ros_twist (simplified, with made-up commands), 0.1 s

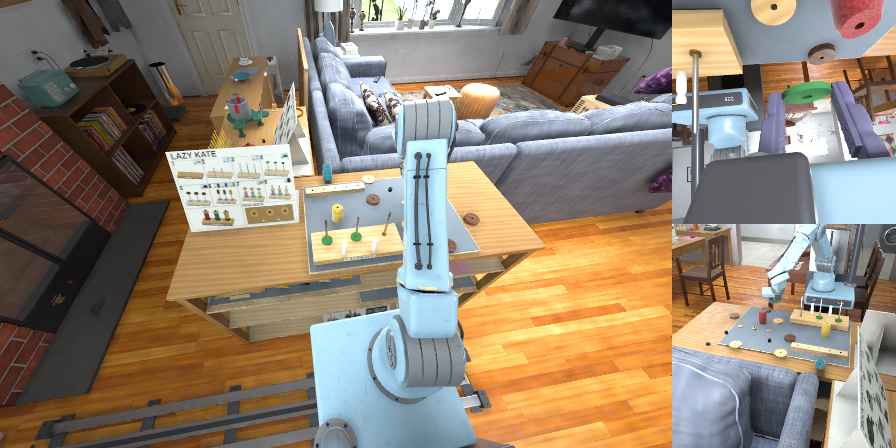R 537 -200 163, -51 -13 -85, 25 -97 0, 38. Base. Head -10 52. Camera 14 171 716, 61 -11 -79, -18 -98 0

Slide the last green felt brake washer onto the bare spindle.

twist: {linear: {x: -0.074, y: 0.199, z: 0.070}, angular: {x: -0.02, y: -0.02, z: -0.52}}
gripper: {position: 0.030}
cmd_vel: {linear: {x: 0.000, y: 0.000}, angular: {z: 0.00}}
head: {pan: 0.00, tilt: 0.00}
